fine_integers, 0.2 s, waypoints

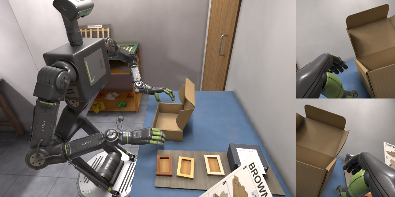R 446 -133 54, 62 42 -67, 74 -2 67, 43, tips 15 19 124, 21 76 126, 4 76 125, -12 77 122, -28 80 110. L 428 192 50, 68 -32 -66, -73 -16 -67, 60, tips 18 -9 124, 21 -84 126, 4 -83 126, -12 -84 122, -28 -88 109. Base. Camera 618 -743 694, -27 80 -54, 96 28 -6
44582,-13310,5449,17525,20344,11611,4257,1486,1856,12442,2058,7584,12558,408,7643,12547,-1215,7695,12188,-2762,7971,10972,42791,19173,5013,-19000,18365,-11273,5967,1832,-906,12446,2106,-8398,12589,355,-8348,12574,-1235,-8442,12215,-2791,-8811,10939,0,0,0

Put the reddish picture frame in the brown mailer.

45302,-15936,7095,17895,20872,10375,7568,1488,53,12449,2058,9295,12561,408,9339,12548,-1214,9299,12192,-2761,9319,10760,44257,20971,6854,-19239,19343,-10349,7016,1582,-362,12420,2102,-8951,12556,360,-8905,12550,-1229,-9019,12181,-2754,-9163,10884,5,-13,2
